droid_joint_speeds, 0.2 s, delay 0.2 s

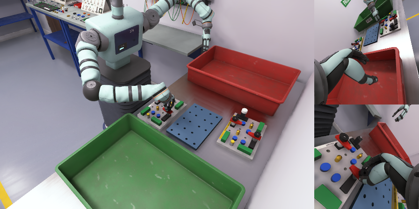R joints 68 49 -59 87 122 -74 -33, 515 -102 80, 1 -1 -100, -10 100 -1, 20, tips 11 23 104, 20 55 105, 5 56 105. L joints 50 115 -51 116 146 -48 -32, 424 379 218, 0 0 -100, -67 74 0, 50, tips 13 -8 104, 20 -70 105, 5 -71 105. Torso joints 201. Base. Camera 978 -692 783, -50 54 -67, 75 66 -3

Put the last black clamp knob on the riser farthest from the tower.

[-0.05, 0.08, -0.15, 0.74, -2.10, -0.26, 3.67, 0.94, 0.000, 0.000, 0.000, 0.000, 0.000, 0.000, 0.000, 0.000, 0.000, 0.00, 0.00, 0.00, 0.00, -0.01, 0.00, 0.01, 0.38, 0.000, 0.000, 0.000, 0.000, 0.000, 0.000, 0.000, 0.000, 0.000, 0.000, 0.000, 0.000, 0.00]
